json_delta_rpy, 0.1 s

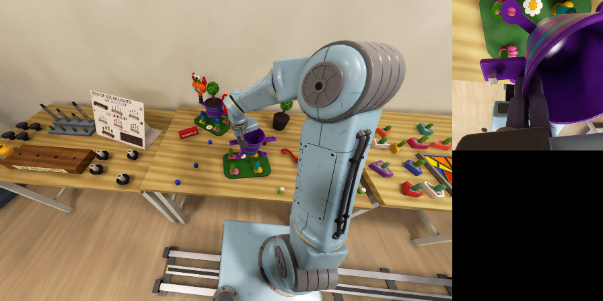R 473 174 204, 6 -12 -99, 43 -89 13, 2. Base. Camera 15 192 693, 63 6 -78, 10 -100 0

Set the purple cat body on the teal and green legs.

{"arm": {"position": {"x": -3.5, "y": 5.4, "z": -6.2}, "rotation": {"roll": 0.0, "pitch": 0.0, "yaw": -0.3}, "grip": 0.00}}
